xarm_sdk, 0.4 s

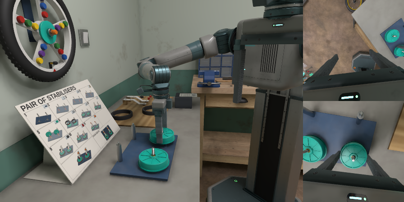R 548 -142 48, 0 0 -100, -70 -72 0, 103. L 563 300 304, 0 0 -100, 26 -97 0, 128. Base. Camera 978 519 442, -48 -83 -29, -86 51 -4
right.set_servo_cartesian([548.3, -142.2, 48.2, 179.9, 0.0, -44.1])
right.set_gripper_position(683)
left.set_servo_cartesian([562.5, 300.5, 303.9, -179.9, -0.1, 14.9])
left.set_gripper_position(850)
base.move(0.0, 0.0, 0.0)

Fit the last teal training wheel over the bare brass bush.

right.set_servo_cartesian([548.0, -141.8, 39.6, 179.9, 0.0, -44.1])
right.set_gripper_position(617)
left.set_servo_cartesian([562.6, 300.6, 303.8, -179.8, -0.1, 14.9])
